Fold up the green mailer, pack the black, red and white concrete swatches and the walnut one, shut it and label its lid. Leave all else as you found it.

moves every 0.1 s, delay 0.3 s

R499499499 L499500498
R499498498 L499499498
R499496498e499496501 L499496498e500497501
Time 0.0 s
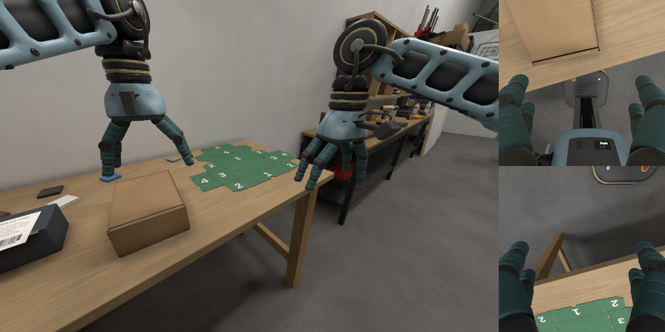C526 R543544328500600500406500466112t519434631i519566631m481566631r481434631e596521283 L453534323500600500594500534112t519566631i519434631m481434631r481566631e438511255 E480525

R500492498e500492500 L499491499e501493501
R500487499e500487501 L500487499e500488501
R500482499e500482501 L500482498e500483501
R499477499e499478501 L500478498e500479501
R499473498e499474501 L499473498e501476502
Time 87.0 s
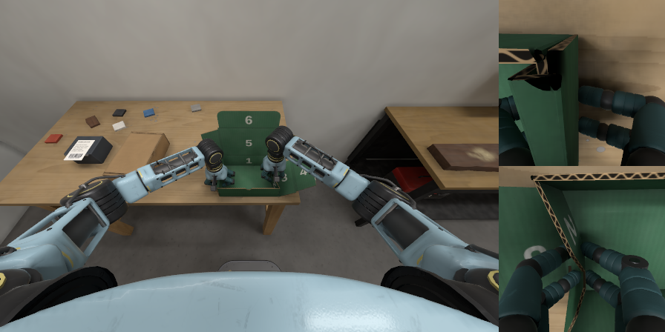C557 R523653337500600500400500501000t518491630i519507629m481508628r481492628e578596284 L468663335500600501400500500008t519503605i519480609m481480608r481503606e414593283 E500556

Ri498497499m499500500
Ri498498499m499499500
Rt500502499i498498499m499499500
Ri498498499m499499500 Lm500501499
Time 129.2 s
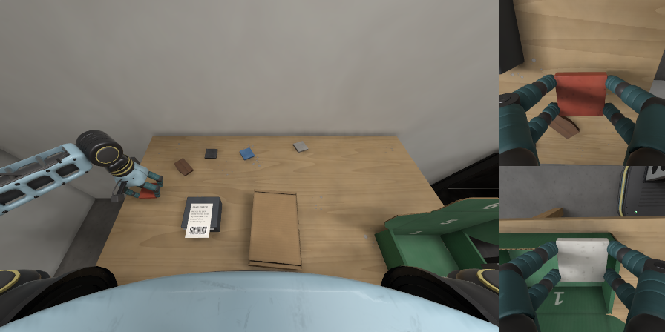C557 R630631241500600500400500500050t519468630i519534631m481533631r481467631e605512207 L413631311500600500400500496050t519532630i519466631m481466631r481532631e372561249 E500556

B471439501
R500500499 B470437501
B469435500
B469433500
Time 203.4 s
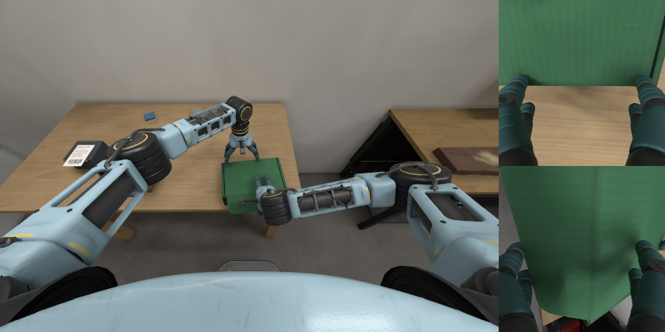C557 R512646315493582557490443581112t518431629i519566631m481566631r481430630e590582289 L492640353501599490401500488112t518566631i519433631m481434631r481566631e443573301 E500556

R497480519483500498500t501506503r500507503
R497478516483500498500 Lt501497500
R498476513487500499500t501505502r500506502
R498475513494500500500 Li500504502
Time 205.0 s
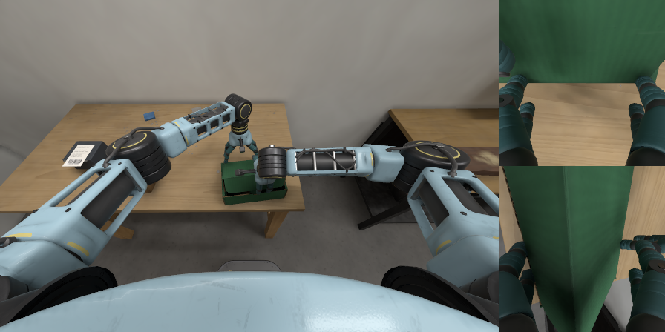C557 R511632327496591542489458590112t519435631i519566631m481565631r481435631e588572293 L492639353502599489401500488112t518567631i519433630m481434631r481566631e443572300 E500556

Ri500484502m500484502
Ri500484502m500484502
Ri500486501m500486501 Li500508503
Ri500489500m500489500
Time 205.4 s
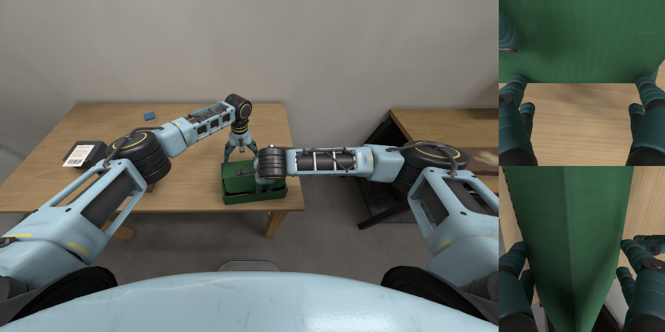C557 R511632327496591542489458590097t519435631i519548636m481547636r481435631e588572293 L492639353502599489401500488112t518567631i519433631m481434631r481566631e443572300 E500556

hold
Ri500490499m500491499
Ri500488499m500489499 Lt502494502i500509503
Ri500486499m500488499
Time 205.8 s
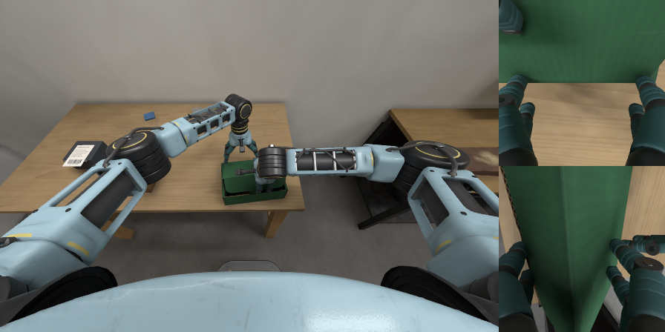C557 R511632327495590542489457590087t519435631i519538637m481537637r481434631e588572293 L492639353502599489401500488112t519567631i519433631m481434631r481566631e443572300 E500556

Ri500484498m500490499 Li500509504
Rt500503501i500484498r500504501 Lt501494503
R500500498498500500500i500484498m500494500 Li500510504
R500502499495500500500
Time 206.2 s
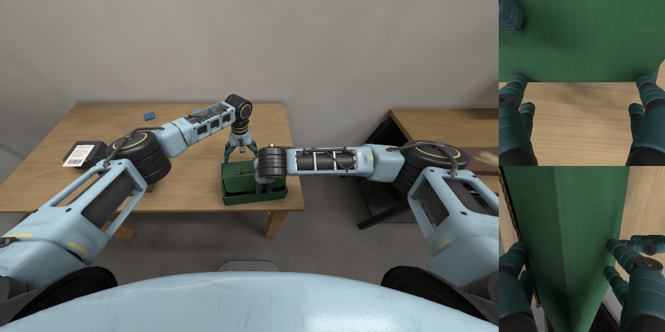C557 R511632328495590543489457590082t519434631i519533636m481533636r481434631e588572293 L492639353502599489401500488112t520566631i519433631m481434631r481566631e443572300 E500556

R500505500491500499500 Lt500494502
R500506501488500499500i500492499m500496500r500504501 Lt499494502
R500507501486500498500t500503501i500498499r500504501
R500507498486500498500i500500499e493497504 Li500510503
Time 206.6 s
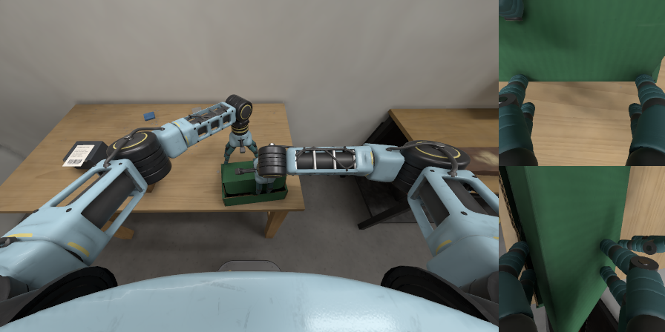C557 R511632328495592539489461591073t519435631i519524636m481529636r481435631e588572294 L492639353501599489401500488112t520566632i519433631m481434631r481566631e443572300 E500556

R500507496486500498500i500501500
R501508492487500498500i500501500m500497499 Lt499494501
R501508488489500499500i500502500m500494499r500502501
R501509485491500499500 Lt499495501
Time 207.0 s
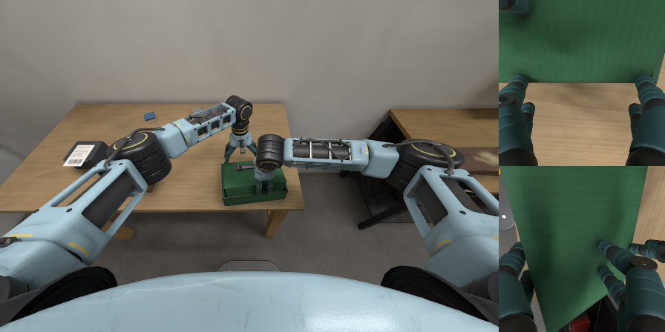C557 R511635327497597524489476596072t519436631i519524635m481528636r481437631e586572295 L492640353501599489401500488112t519566632i519434631m481434631r481566631e443573301 E500556

R502509484493500499500i500499499m500494499
R502509484494500499500m500494499
R502509485495500499500 Lt499497501
R501506489
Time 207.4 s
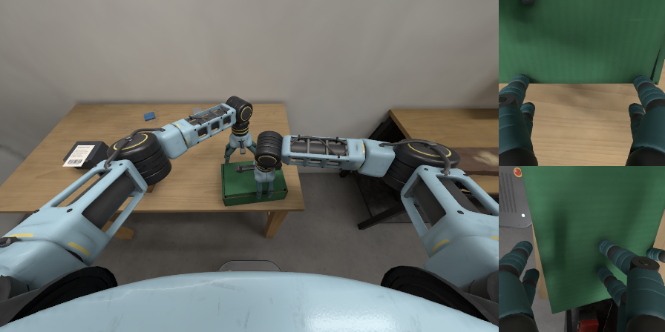C557 R511637323499599513488487598072t519438632i519526635m481526636r481439632e585573295 L492640352501599489401500488112t519564631i519435631m481434631r481566631e443573300 E500556

Lt500498501i500508502
hold
Lt500498501
L499500499500500500500t500498501
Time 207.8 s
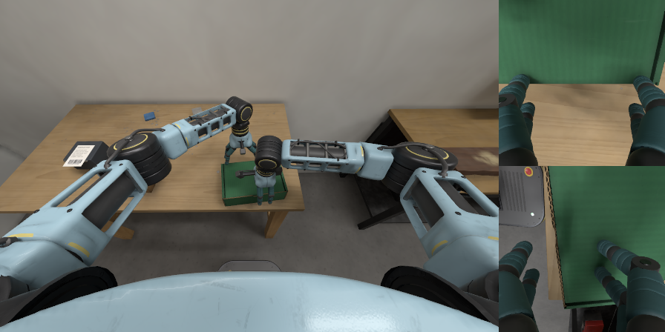C557 R512639319499600509488491599070t519438632i519525634m481523635r481439632e585574294 L492640353501599489401500488112t518564631i519435631m481434631r481566631e443573300 E500556

hold
Lt500499501i500506502
Li500505502
Li500504502
Li500503502
L499502500t499500500
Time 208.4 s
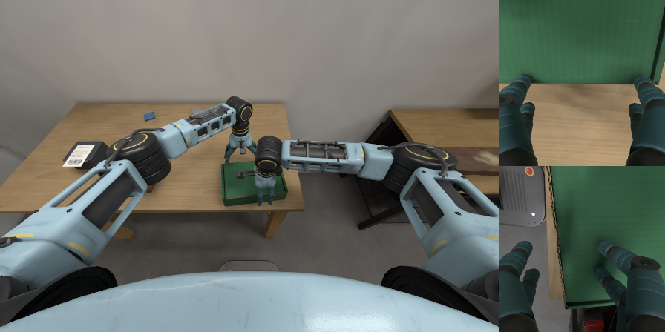C557 R512639318499600509488491599070t519438632i519525634m481523635r481439632e585574294 L492640352501599489401500488112t519565632i519437632m481434631r481566631e443573300 E500556

Rm500495499 L499503500i500502501
Rm500494498 L499503500
Rm500493498 Li500501500
L499503500501500501500
hold
Lt500501500i500501500
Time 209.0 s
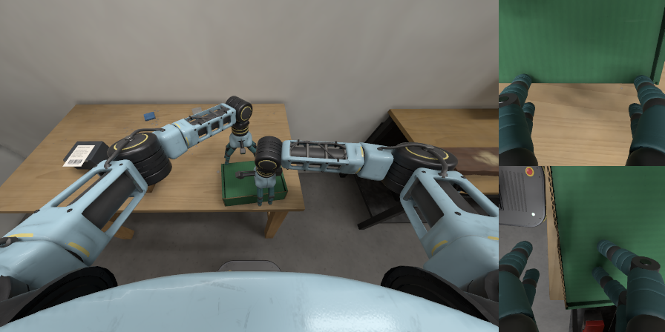C557 R512640319499600509488491599070t519438632i519525634m481518634r481439632e585574294 L492640353502599489401500488112t518565632i519436632m481434631r481566631e443573300 E500556

Li500499500
hold
Lt500501499
R499500501
Lt499501499i500499499
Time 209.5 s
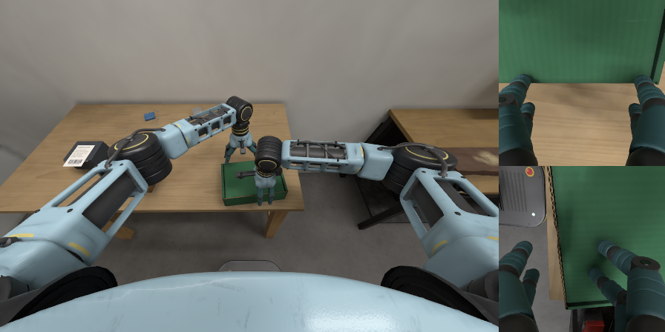C557 R512640319499600509488491599070t519438632i519525634m481515633r481439632e585574294 L492640353501599489401500488112t519565632i519436632m481434631r481566631e443573300 E500556

Li500499499
Li500498499
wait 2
R503489500500494500500t500506499i500496497m500506498r500505499 L494487498504500501500t500492500i500508500m500508500r500491500
R508479500500486499500t500510499r500509499 L487472496508500501500t500488500i500512500m500512500r500488500
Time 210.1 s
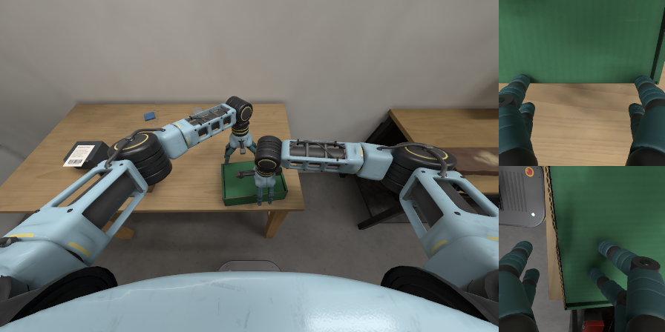C557 R512640319499600509488491599070t519438632i519525634m481515633r481439632e585574294 L492640353501599489401500488112t518566631i519435631m481434631r481566631e443573300 E500556

R517478501500471498500t500510499r500509499 L473457493515500502500t500488500i500512500m500512500r500488500
R526483500499457496500t500511499r500510499 L458450488520500502500t500489500i500511500m500511500r500489500
R532489500499447495500t500512500r500510500 L447449483521500502500t500489500i500511500m500511500r500489500
R535492501499443495500t500512500r500511500 L443454483516500502500t500489500i500511500m500511500r500489500
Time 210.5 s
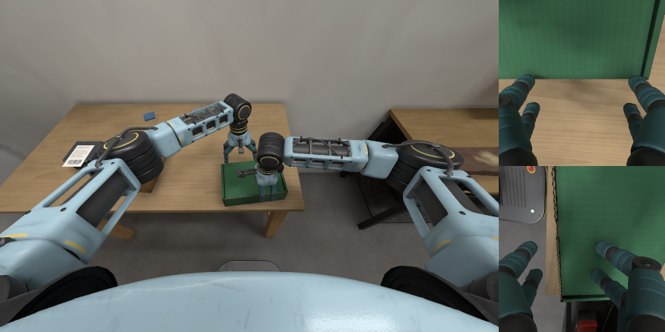C557 R514635319499600509475491596058t519447631i519521631m481519631r481446632e588571293 L489634352500600497401500488094t518555631i519445631m481444631r481556631e434571300 E500556

R535494502499441496500t500513500r500511500e526482488 L451466488496501500500t500489500i500511500m500511500r500489500e461483488
R536494503498441496500t500512500r500511500 L462480493478504498500t500489500i500511500m500511500r500489500
R536494504498441496500t500512500r500511500 L464488494480513499500t500489500i500511500m500511500r500489500
R537494504498441496500t500512500r500512500 L461493491491523499500t500495500i500511500m500511500r500489500
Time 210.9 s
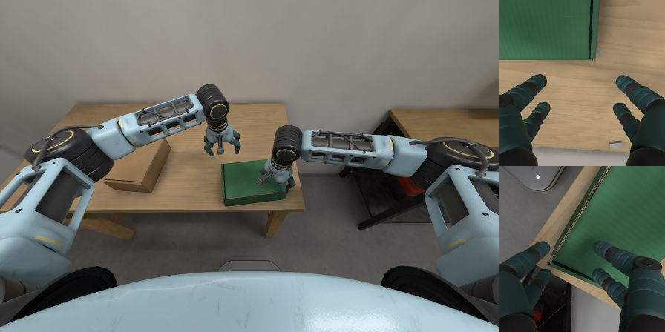C557 R527631320499600507418495557041t519463631i519520631m481521631r481459631e598566290 L470618348499599512401500489065t518540631i519458631m481458631r481542631e411566295 E500556

R536493502499441496500t500511500r500512500 L461495491489525499500t500495500i500505500m500505500r500495500
R535492500499441497500t500505500r500512500 L464497491481524500500t500496500i500505500m500505500r500495500
R535493500499441497500t500503500r500506499 L459498490489527500500t500493499i500509498m500509498r500491498
R536494503499440497500i500499500m500499500r500502499e517490483 L451499488507534499500t500485496i500523494m500523494r500477494
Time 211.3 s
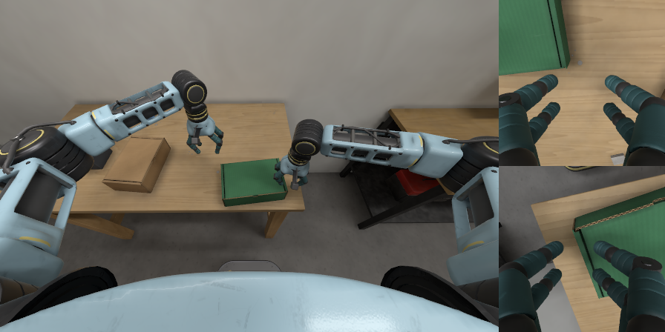C557 R539629321499600505400499493027t519478631i519520631m481521631r481472632e605561284 L458616345500600494401501511047t518532631i519468632m481468632r481532632e405563292 E500556

R536494503499440498500i500501500m500501500r500503500e516488483 L441500484523540498500t500501500i500500499m500501500r500499500
R534493501499440498500i500501500m500501500 L436499481532543501500t500504501i500494501
R534492500499441498500i500501500m500501500 L436500479535543505500
R535493502499441498500r500501500 L438499481536542510500
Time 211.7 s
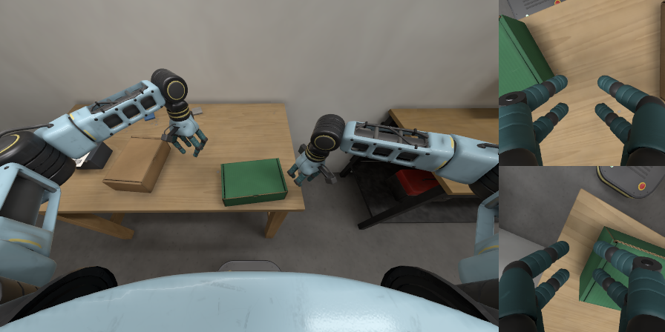C557 R549628322499600503421501438025t519479631i519520631m481520631r481477631e611558277 L444616342499600497409501542023t518521629i519482629m481481629r481519629e394562284 E500556

R536494503499441498500i500499500m500499500 L441500482536539514500t500501500
R535495503499443499500 L442500483537537518500
R525496502499459499500 L443501483538534522500
L442500483539531525500
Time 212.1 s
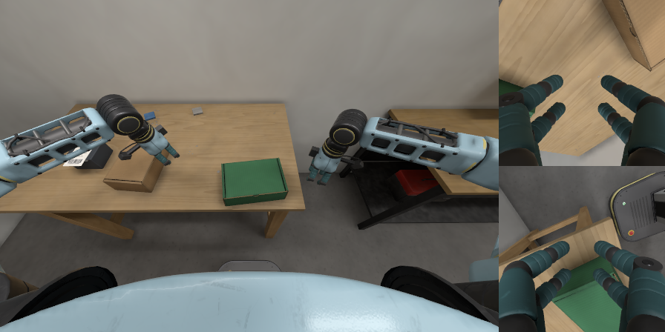C557 R562625323499600500485500401026t519479631i519521631m481521631r481479631e617556272 L421616338500590543444464575041t518529631i519471631m481472631r481528631e376558257 E500556

L442500482537526526500e501476435
L441500482533521524500e505491442
R500500499500499500500 L438502481526514517500
L434503480519508509500
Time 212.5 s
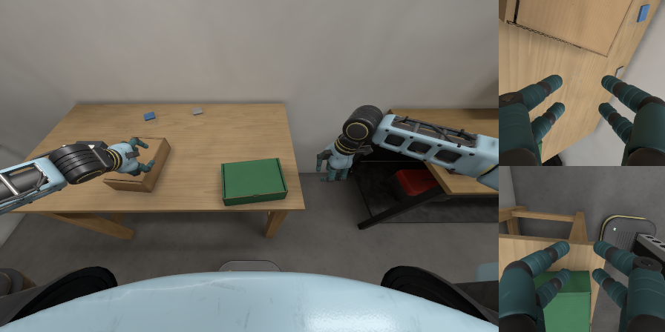C557 R567624324500600500512500401025t519479631i519520631m481520631r481479631e619555269 L401615334498563578485423562042t518529631i519471631m481471631r481529631e372549231 E500556

L429507479515504504500
R501499499 L427512479513501502500
L430524480513500501500e533586465
L437536483514500500500e539594484
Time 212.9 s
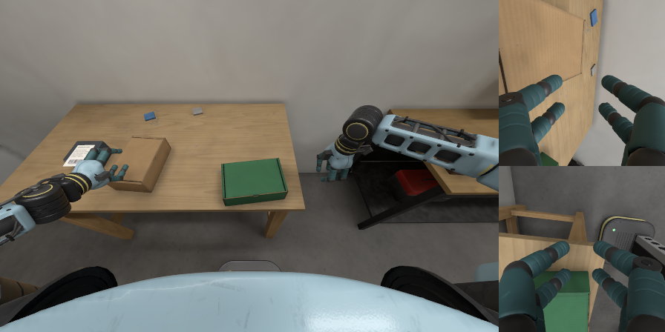C557 R567625324500600499513499401025t519479631i519520631m481520631r481479631e619555269 L381615329499544590499410544042t518529631i519471631m481471631r481529631e376553213 E500556

L442544486515501499500e540591506
L448546489515501500500
L464534493511500500500
L481519496
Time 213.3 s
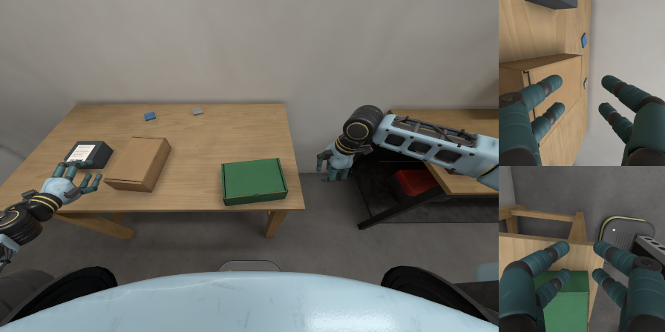C557 R567624324500600500513500401025t519479631i519520631m481520631r481479631e619555270 L356626323500528596500404528042t518529631i519471631m481471631r481529631e388582205 E500556

L494506497
R501500498
hold
hold
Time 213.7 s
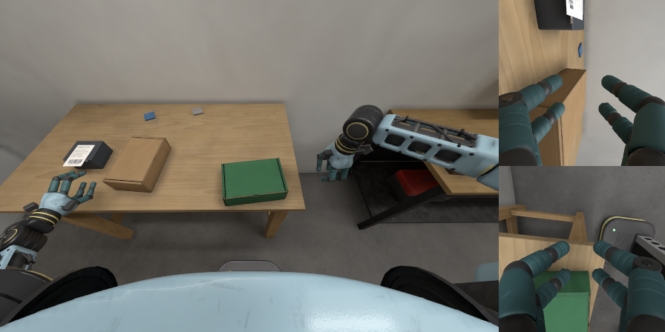C557 R567624324500600499513499401025t519479631i519520631m481520631r481479631e619555269 L349633321500521598500402521042t518529631i519471631m481471631r481529631e394595211 E500556

L500499500
hold
L501499500
hold
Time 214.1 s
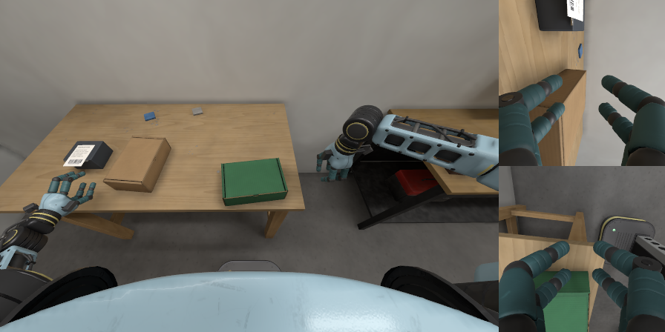C557 R567625324500600499513499401025t519479631i519520631m481520631r481479631e619555269 L349633321499521598500402521042t518529631i519471631m481471631r481529631e394595211 E500556

hold
L501499500 B501503500
B505513500
B510527500
B515541499
B518549499
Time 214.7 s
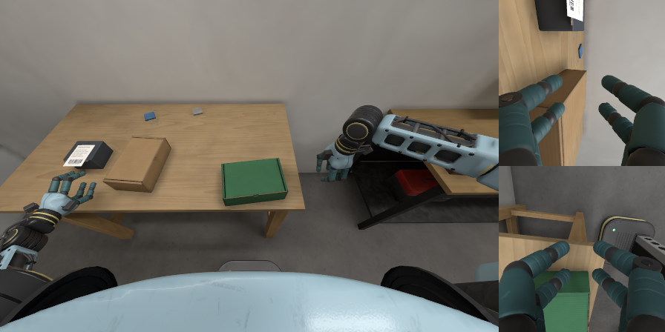C557 R567625324500600500513500401025t519479631i519520631m481520631r481479631e617555270 L349633322499521598500402521042t518529631i519471631m481471631r481529631e392595212 E500556

B519551499
B517547500
B514538500
B509524500
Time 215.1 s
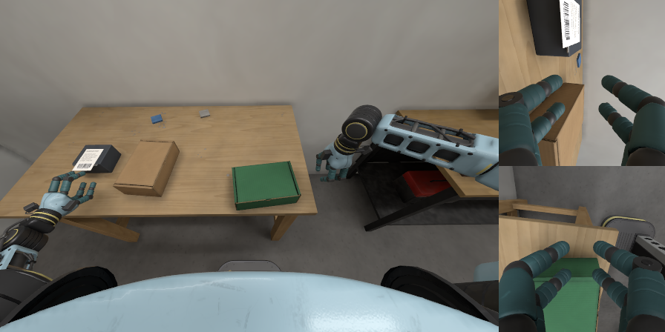C557 R566624324500600499513499401025t519479631i519520631m481520631r481479631e616555271 L349633322499521598500402521042t518529631i519471631m481471631r481529631e391595213 E500556

hold
L505496498501500500500
L504496498
hold
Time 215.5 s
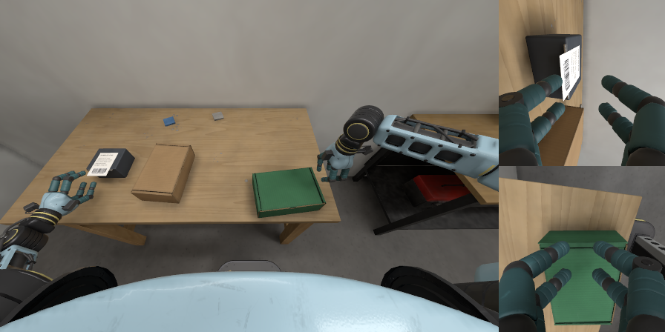C557 R569624323500600499513499401025t519479631i519520631m481520631r481479631e621555268 L350634321500521598500402521042t518529631i519471631m481471631r481529631e396595210 E500556

hold
hold
hold
hold
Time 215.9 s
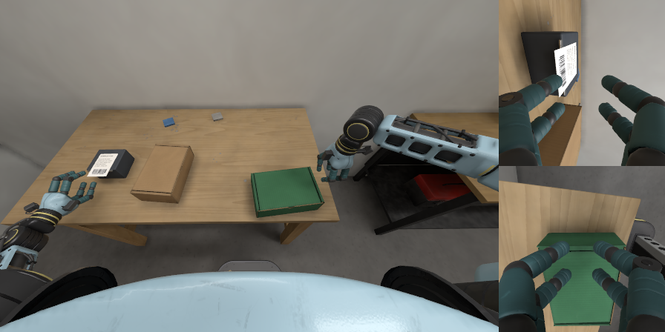C557 R567625324500600500513500401025t519479631i519520631m481520631r481479631e617555270 L349633322499520598500402520042t518529631i519471631m481471631r481529631e392595212 E500556

hold
hold
hold
hold
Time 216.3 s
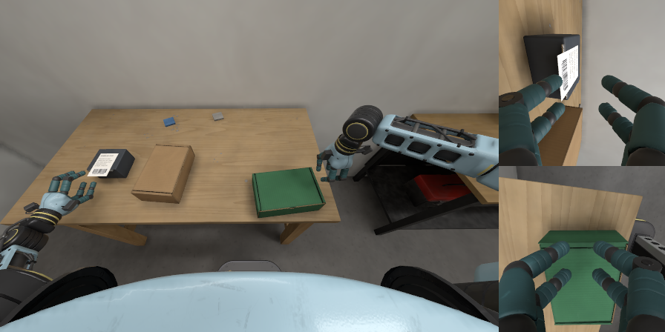C557 R567624324500600499513499401025t519479631i519520631m481520631r481479631e619555269 L349633322500521598499402521042t518529631i519471631m481471631r481529631e394595211 E500556

L500508506495500500500t500495500i500505500m500505500r500495500e501505507
L500516512489500500500e503511515
L500522518485500500500t500495500i500505500m500505500r500495500e506516523
L499524519484499500500t500496500i500505500m500505500r500495500e508518527
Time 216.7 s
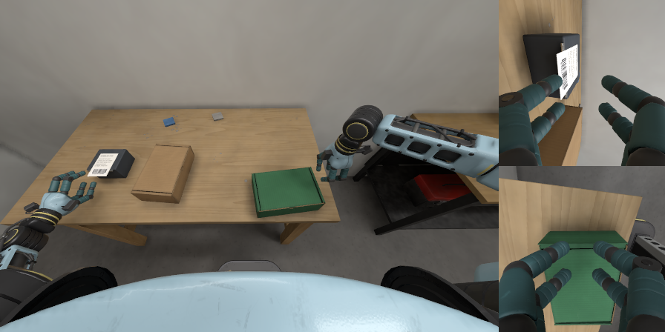C557 R567625324500600499513499401025t519479631i519520631m481520631r481479631e619555269 L349633322500521598499402521041t518529631i519471631m481471631r481529631e394595212 E500556

L499519520487499500500t500497499i500504499m500505499r500496499e508517528
L499514519491499501500t500494498i500509497m500510497r500490497e508515527
L500508519t500498499i500502499m500503499r500497499e507512526
L500504517t500496499i500506498m500506498r500493498e507509523
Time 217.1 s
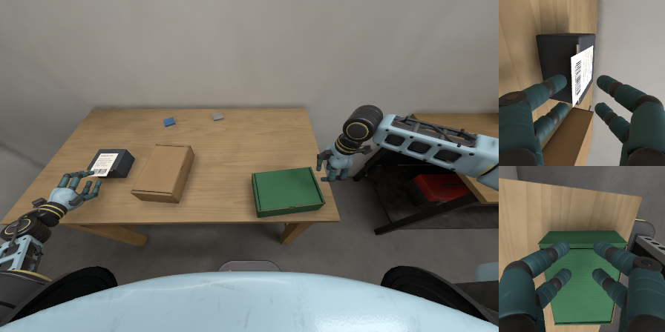C557 R567624324500600499513499401025t519479631i519520631m481520631r481479631e619555269 L349641328500537593499407537028t518522631i519478631m481478631r481522631e396601220 E500556

L501502512t500502502i500497502m500496502r500504502
L500500506500500500500
hold
Lt500501500
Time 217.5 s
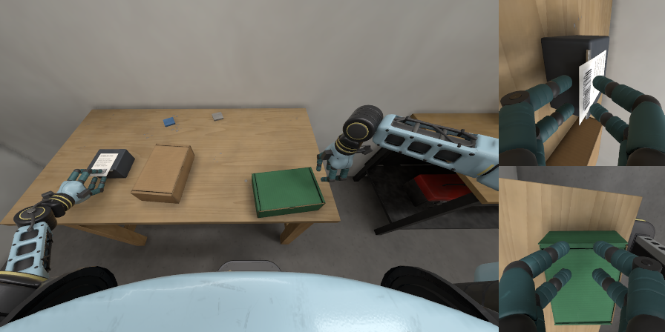C557 R567625324500600499513499401025t519479631i519520631m481520631r481479631e619555269 L349644334499541591500409541020t518518630i519482629m481484630r481516629e398605228 E500556

Lm500499500r500501500
L501499499
Lt500495500i500505500m500506500r500494500
hold
Lt500495500i500505500
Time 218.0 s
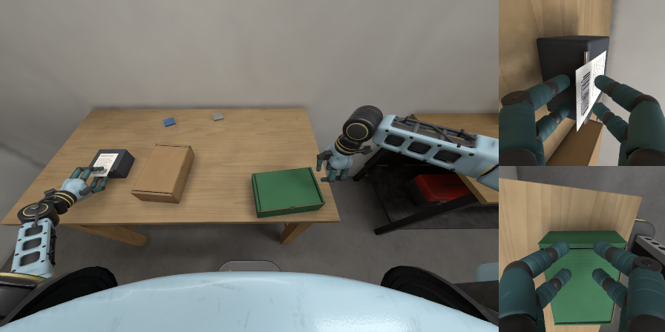C557 R567625324500600499513499401025t519479631i519520631m481520631r481479631e619555269 L349644335499541591499409541026t518521631i519479631m481479631r481521631e398605228 E500556

Lt500495500i500505500m500506500r500494500
Lt500495500i500505500m500506500r500494500
Lt500495500i500505500m500506500r500494500
Lt500495500i500505500m500506500r500494500
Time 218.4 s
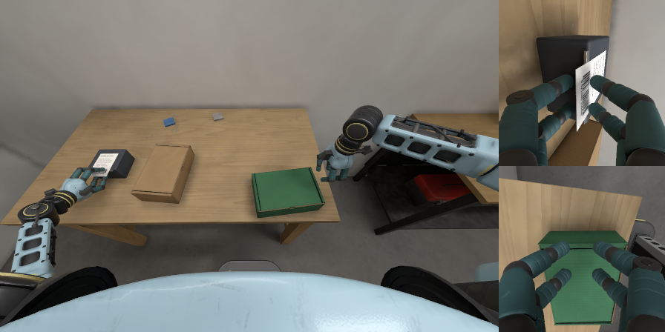C557 R567625324500600499513499401025t519479631i519520631m481520631r481479631e619555269 L349644335499541591499409541015t518515631i519484631m481485631r481515631e398605228 E500556

Lt500495500i500505500m500506500r500497500
L500500499t500499500i500505500m500505500r500500499
Li500505500r500500499
Lt500496499i500503499m500504498r500494498
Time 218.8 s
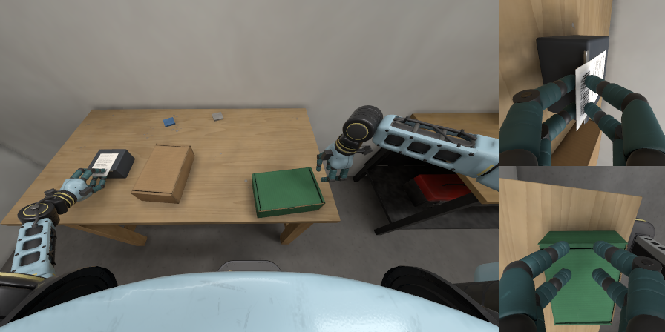C557 R567625324500600499513499401025t519479631i519520631m481520631r481479631e619555269 L349644335499540591499409540003t518510632i519490631m481492631r481510632e398605228 E500556

Lt500491496i500508495m500509495r500487495
Lt500487494i500513492m500514492r500482492
Li500513493m500515492r500482492
hold
hold
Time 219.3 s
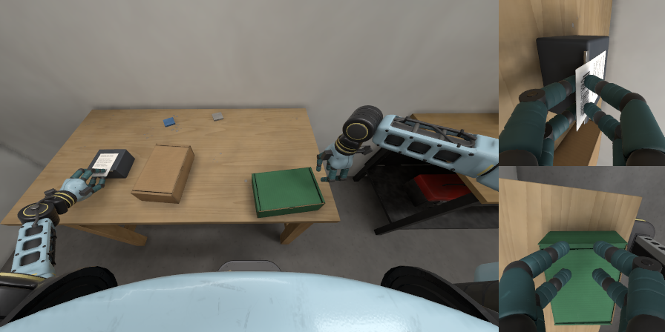C557 R567625324500600499513499401025t519479631i519520631m481520631r481479631e619555269 L349644335499540591499409540000t518508631i519495630m481495631r481509631e398605229 E500556

hold
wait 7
L500497497
L500490494
L500483491e490489483
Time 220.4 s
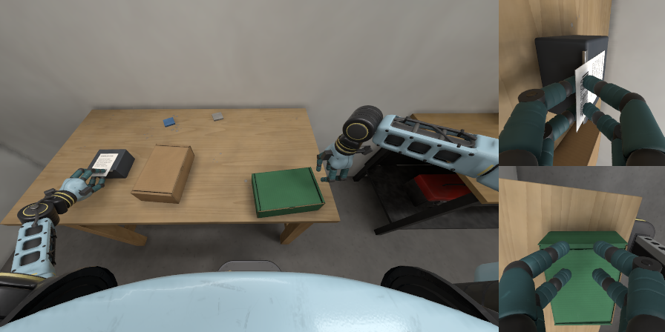C557 R567625324500600499513499401025t519479631i519520631m481520631r481479631e619555269 L349644335499540592499408540000t518508631i519495630m481495631r481508631e398605229 E500556

L500478489e486484478
L501474488e483480477
L502475490e483478480
L502474490e486479480
